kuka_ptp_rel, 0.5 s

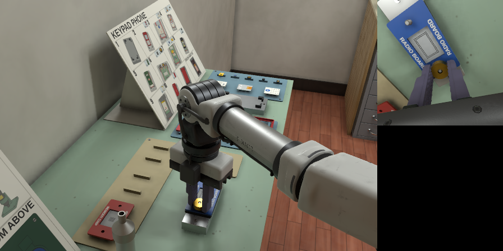R joints -66 94 91 107 86 88 67, 714 108 46, 0 0 -100, -95 30 0, 22. Torso joints 531. Base. Camera 570 638 563, 26 -81 -53, -95 -30 1

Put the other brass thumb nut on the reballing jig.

GRIP(33.3)
